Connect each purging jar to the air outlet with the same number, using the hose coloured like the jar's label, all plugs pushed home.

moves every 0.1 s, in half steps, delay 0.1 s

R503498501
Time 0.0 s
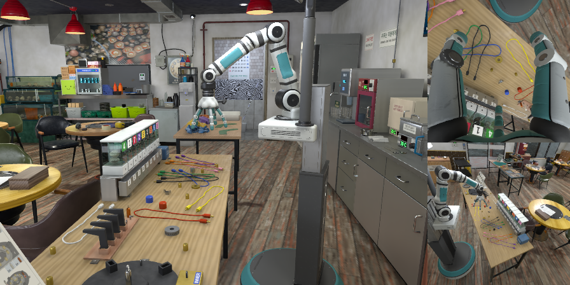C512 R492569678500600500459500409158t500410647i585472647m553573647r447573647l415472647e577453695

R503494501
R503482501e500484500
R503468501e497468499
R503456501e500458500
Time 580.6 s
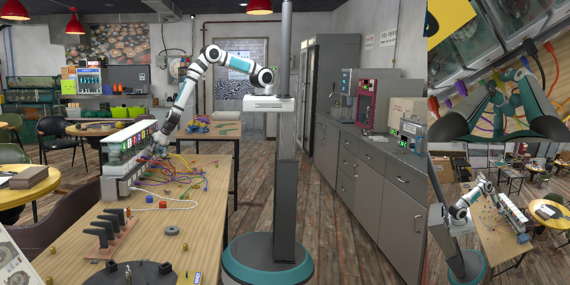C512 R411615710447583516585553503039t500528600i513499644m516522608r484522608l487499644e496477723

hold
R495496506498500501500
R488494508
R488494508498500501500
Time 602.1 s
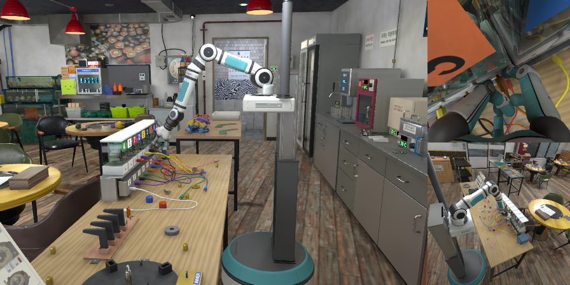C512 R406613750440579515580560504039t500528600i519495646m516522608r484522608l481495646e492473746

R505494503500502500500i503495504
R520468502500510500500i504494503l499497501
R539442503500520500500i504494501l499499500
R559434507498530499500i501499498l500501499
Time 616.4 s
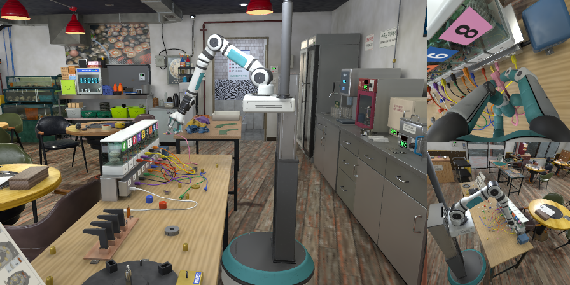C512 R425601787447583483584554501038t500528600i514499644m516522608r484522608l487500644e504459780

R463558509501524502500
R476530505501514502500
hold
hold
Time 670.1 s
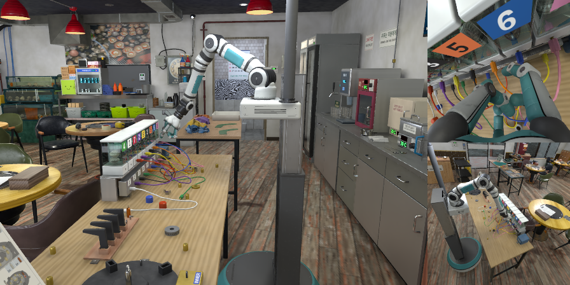C512 R421598754440579489578561515039t500528600i521493647m516522608r484522608l481494646e502463730

R537492396499462496500
R537494395499462496500
R535496397501462497500i499500500
R536498399501462497500
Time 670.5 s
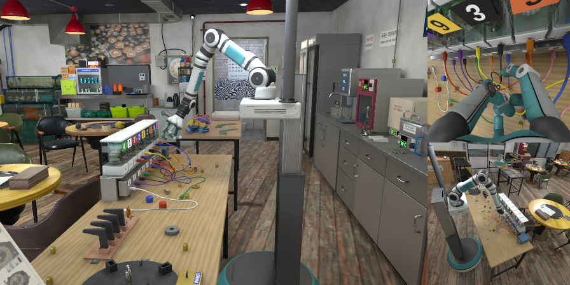C512 R429596728449581473571558540039t500528600i520493646m516522608r484522608l481494646e502455722

R536498399499462498500
R535498397499462498500
R536500399501462497500
R536500399501462497500
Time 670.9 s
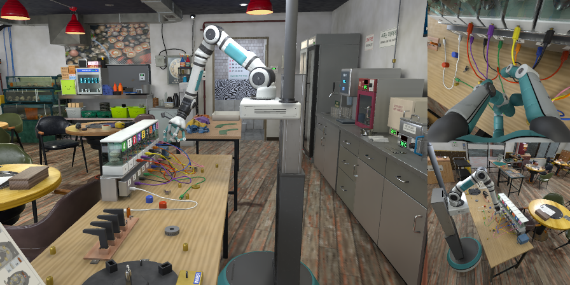C512 R437597705460582460557557559039t500528600i519493646m516522608r484522608l481494646e501452713

R534500400501462497500
R536504399501462497500
R536506399501464497500
R534510400501464497500
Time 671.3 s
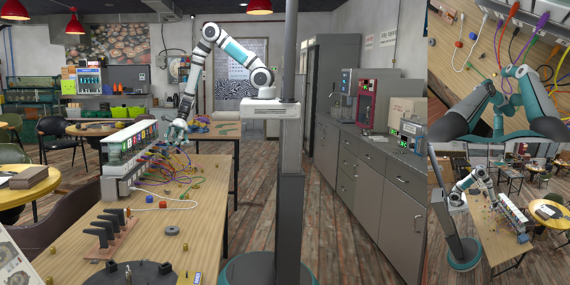C512 R444597685472584453542555573039t500528600i519493646m516522608r484522608l481494646e499451706

R534514400502462499500
R534522401502462499500
R533528404502464499500
R529540411502464499500
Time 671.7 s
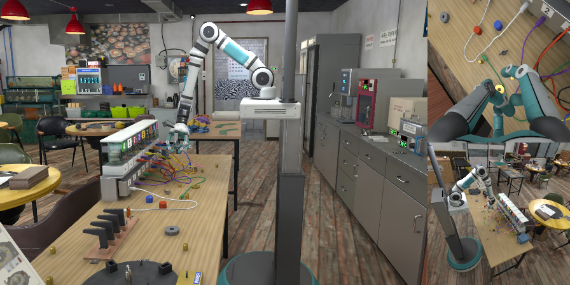C512 R451602663487585449520553583039t500528600i519493646m516522608r484522608l481494646e496452694

R528556420502464499500
R524576436500470500500
R519588452500476500500
R512596471
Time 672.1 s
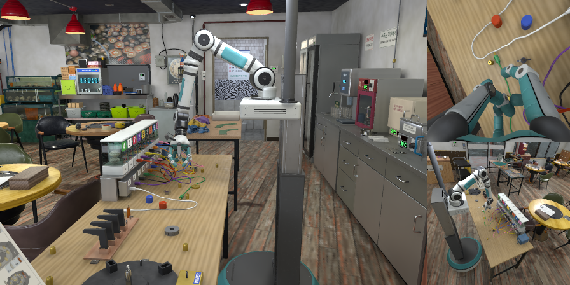C512 R457619645502586449498551586039t500528600i519493646m516522608r484522608l481494646e485467680

R509596482
R506584492
R504566499501500502500
R503536501
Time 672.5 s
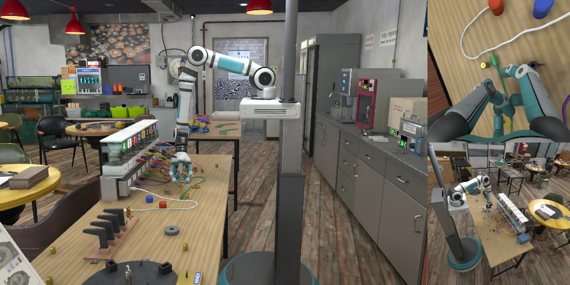C512 R458636642502586449497551586039t500528600i519493646m516522608r484522608l481494646e479481677

R503510501
hold
hold
hold
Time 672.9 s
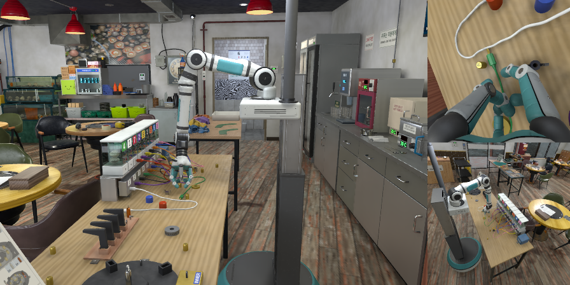C512 R458640642502586449496551586039t500528600i519493646m516522608r484522608l481494646e478486677

hold
R501498504
hold
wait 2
R510510478513498500500
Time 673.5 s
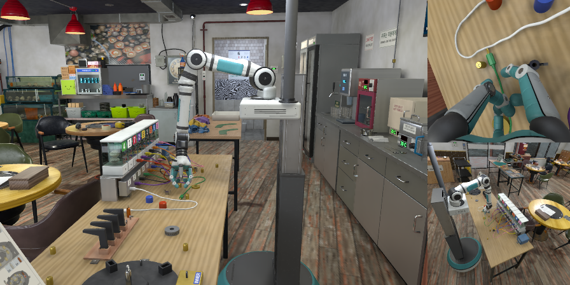C512 R458640642502586449496551586039t500528600i519493646m516522608r484522608l481494646e478486677

R517522459523498499500t500499499
R513528467517498501500
R505528490
R501522504t500500498
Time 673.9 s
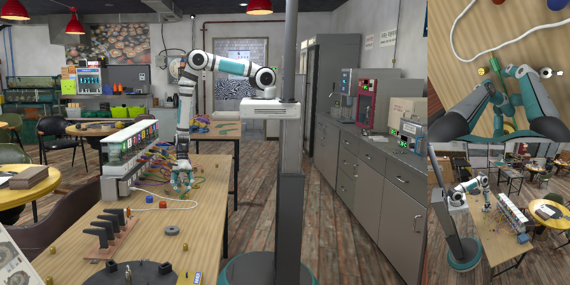C512 R460644636503591459495541591038t500527600i519493646m516522608r484522608l481494646e479487667

R502514506t500500499
R503504501500500500500
Rt500501501
Rt500501502
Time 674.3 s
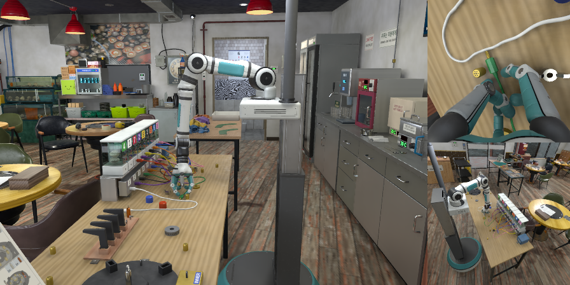C512 R460648637503591459495541591038t500527598i519493646m516522608r484522608l481494646e478491667

hold
Ri497501500l503501500
Rt500499499i494502497l506502497
Rt500499499l506502497
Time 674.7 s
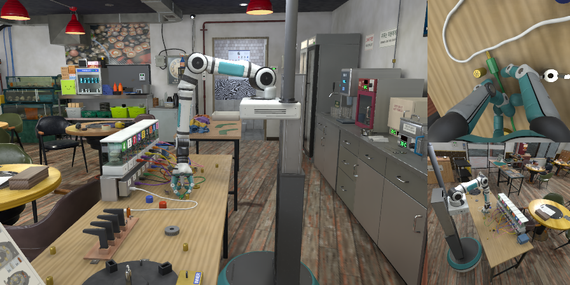C512 R460648637503591459495541591039t500528600i518494646m516522608r484522608l482494647e478491667

Ri494502497l506502497
Rt500500499i494502497l506502497
Ri494502497l506502497
Ri494502496l506502496
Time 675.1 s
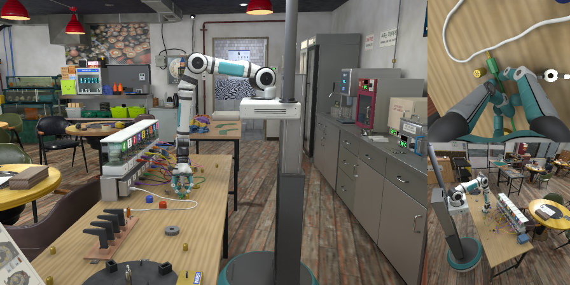C512 R460648637503591459495541591038t500527599i511496643m516522608r484522608l489497643e478490667

Rt500500501i494502496l506502496
Rt500500502i494502496l506502496
Ri495502496l506501496
Ri494502496l506501496
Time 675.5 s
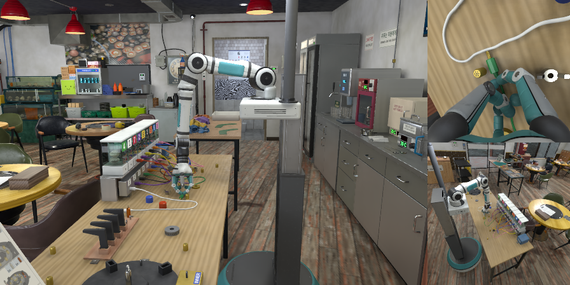C512 R460648637503591459495541591038t500528599i506498640m516522608r484522608l493499640e478490667

Rt500500498
Rt500500499i494501496l506501496
R501498504t500500498
R501498516
R501496529
R496496535t500500501
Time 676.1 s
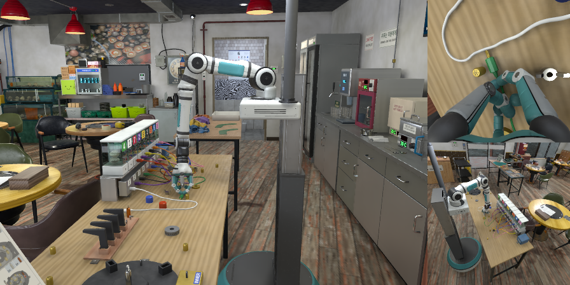C512 R460648639503591459495541591038t500528598i506499639m516522608r484522608l494500639e478490670

R494498533
R496500522t500500502
hold
hold
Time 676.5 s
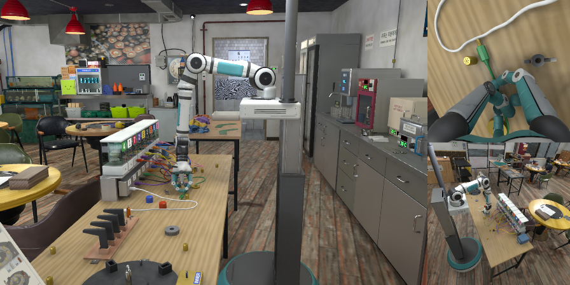C512 R459648644503591459495541591038t500528600i506499639m516522608r484522608l494500639e477490673

Rt500500498
Rt500500499i502499502l498498502
Rt500500499i505497504l495497504
Rt500500499i506497504l495497504
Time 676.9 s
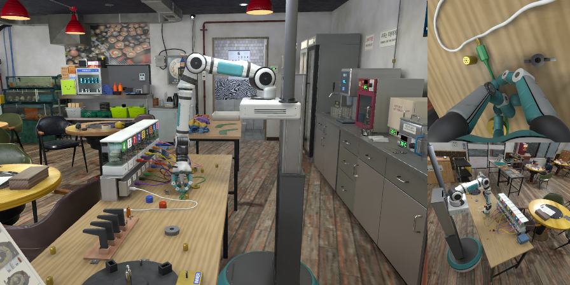C512 R459648644503591459495541591038t500528599i507498640m516522608r484522608l493499640e477490673

Ri506498503l494497503
Rt500500501i506498503l494498503
Ri506498503l494498503
Rt500500502i506498503l494498503
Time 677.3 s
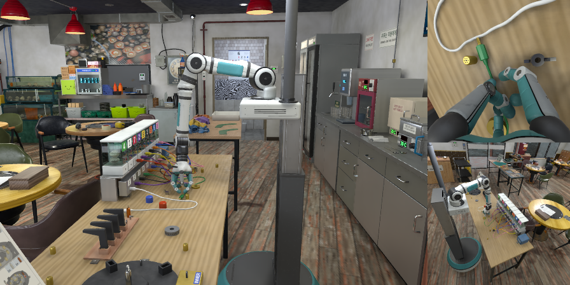C512 R459648644503591459495541591039t500528598i514496644m516522608r484522608l486496644e477490673

Rl495498502
Ri503499501
R503498501t500500498
Rt500500499
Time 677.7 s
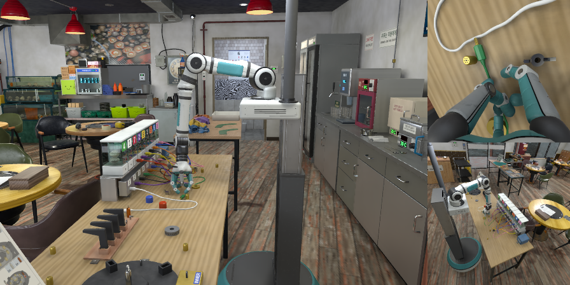C512 R459648644503591459495541591039t500528599i519494646m516522608r484522608l482494646e477490673

Rt500500499
Rt500500499
R503496501502500499500t500500501
R502484499509502501500t500500502
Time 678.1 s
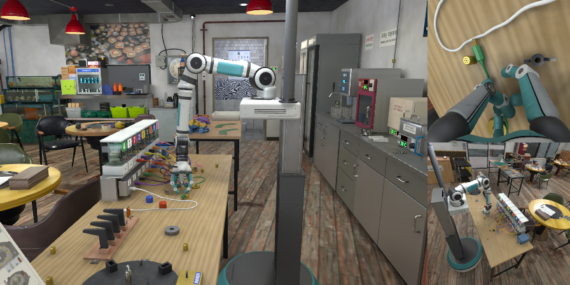C512 R459647644503591460495540591039t500528598i519494646m516522608r484522608l482494646e477490673

R505474494520504502500
R519476473525508501500
R533488456527512500500
R525496467519508500500
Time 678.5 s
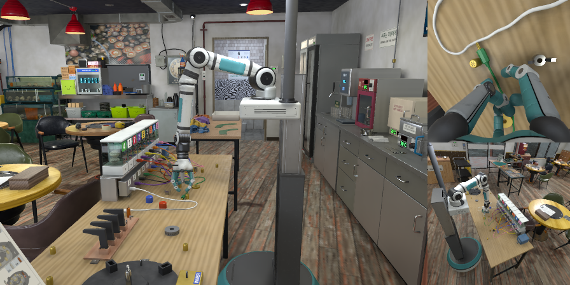C512 R462644639501597476500524597039t500528600i519494646m516522608r484522608l481494646e482483661

R509496489
R503498503
hold
Ri491503500l509503500
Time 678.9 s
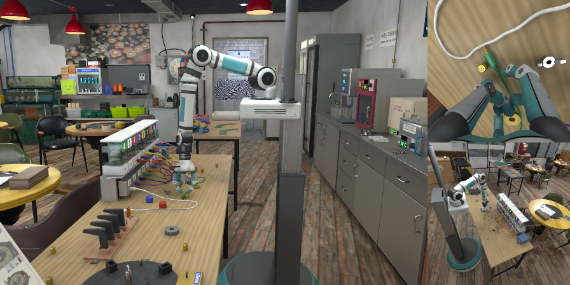C512 R463644638500598479501521598039t500528600i519494646m516522608r484522608l481494646e483482659

hold
Ri491503499l509503499
Ri490503497l510504497
Rl507503497
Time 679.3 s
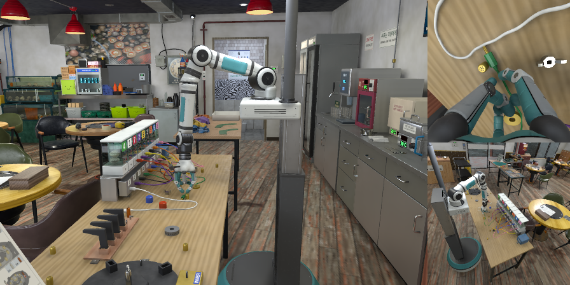C512 R463644638500598479501521598039t500528600i511497646m516522608r484522608l490496646e483482658

Rl505502498
hold
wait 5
R505500503
hold
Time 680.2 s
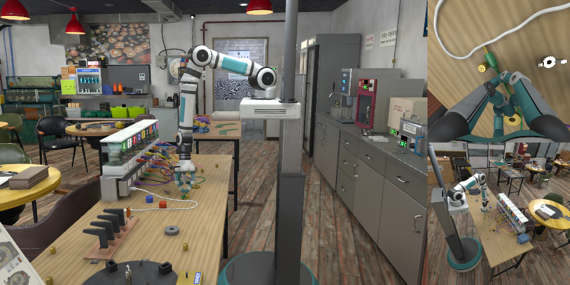C512 R463644638500598479501521598039t500528600i507498645m516522608r484522608l493498645e483483658

hold
hold
R503506501
R501514502
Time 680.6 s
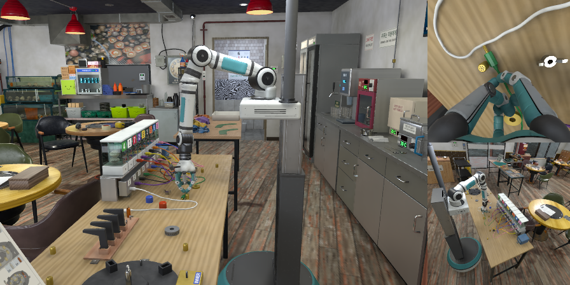C512 R464644638500598479501521598039t500528600i507498645m516522608r484522608l493498645e483483658

R501518502
R500514500
R503510501
R503508503
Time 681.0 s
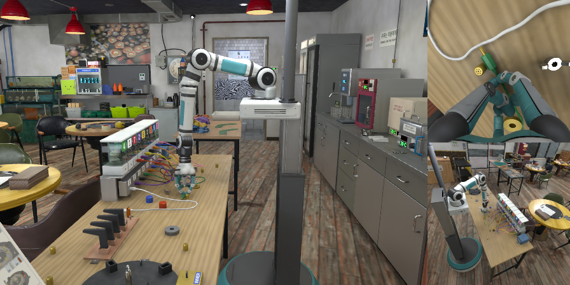C512 R463648638500598479501521598039t500528600i506498645m516522608r484522608l493499645e482487658

R500506513
R495504525i498501499l505501498
R493504531l507503496
R492504534l509506495
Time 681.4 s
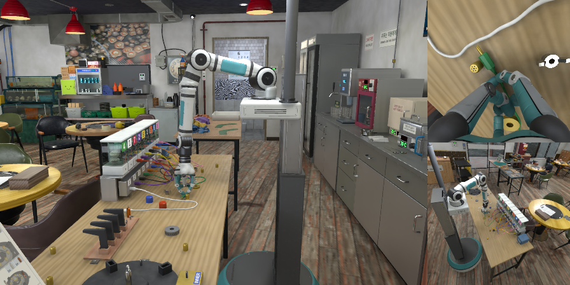C512 R463648641500598478501522598039t500528600i506496645m516522608r484522608l494496645e481487660

R492504534l510508493
R494504533l507507495
R498504521l503503498
R501500510i496505498l501501499
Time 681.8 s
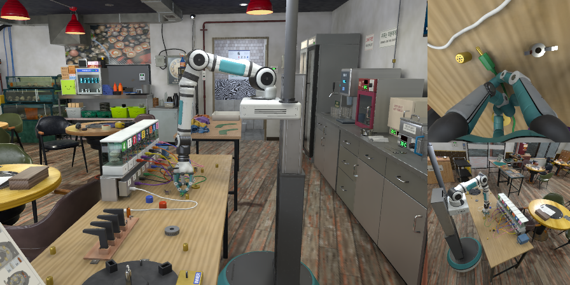C512 R461648647500598478501522598039t500528600i506497645m516522608r484522608l495499645e480487665

R502484506494500500500i496504498l501500499
R501470504487500500500i497503498
R501474504490500501500i497500498
hold
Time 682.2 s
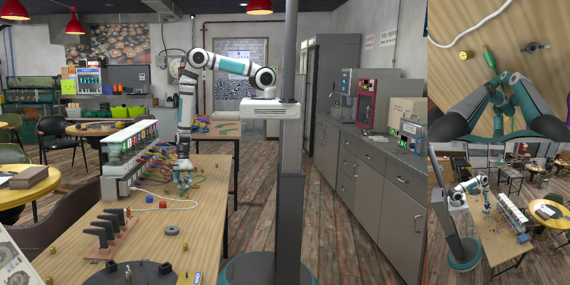C512 R460644647500596473501527596039t500528600i506499645m516522608r484522608l493500645e480484668

Ri498500499
hold
R503498501i509497501l492496501
hold
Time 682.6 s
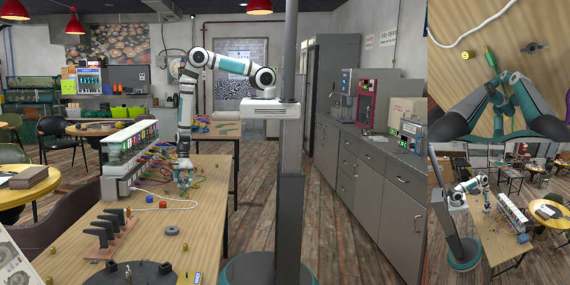C512 R460644647500596472501528596039t500528600i508498645m516522608r484522608l493498645e480484669

Ri509497501l491496501
Ri508497501l491497501
Rl494498501
hold
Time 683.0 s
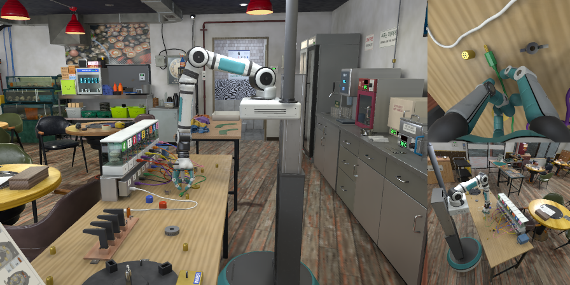C512 R460644647500596472501528596039t500528600i518494646m516522608r484522608l482494646e480483669

hold
hold
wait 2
R501502491490506501500t500500498
R500506481480512502500t500500499
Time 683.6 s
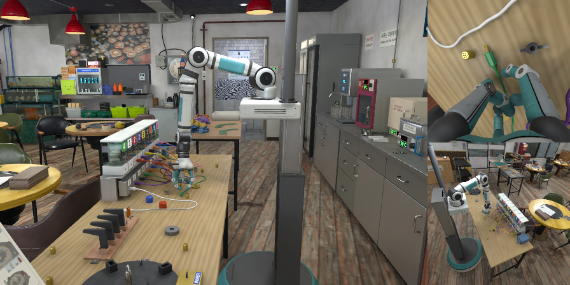C512 R460644647500596471502529596039t500528600i519494647m516522608r484522608l481494646e480483669

R500508479478514503500
R500508479478514503500t500500501
R497506478476514503500
R498506480478514503500t500500499
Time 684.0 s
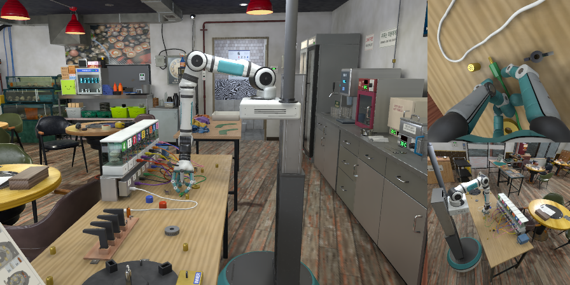C512 R460646641494590456511544589039t500528600i519494647m516522608r484522608l481494646e478488671

R499508490486508502500t500499499
R502510499
R503506501t500500499
hold
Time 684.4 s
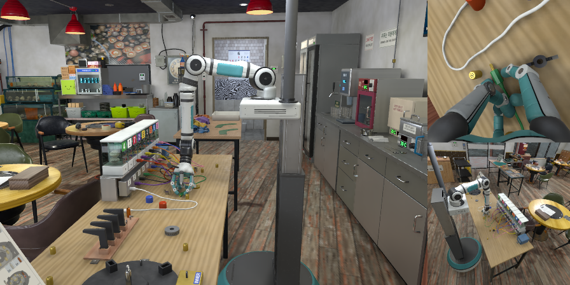C512 R459648639491586449515552584038t500527598i519494647m516522608r484522608l481494646e477493673

Rt500501500
Rt500500501
Rt500500502i497501500l503501500
Ri494502497l506502497
Ri494502497l506502497
Rt500500498i494502497l506502497
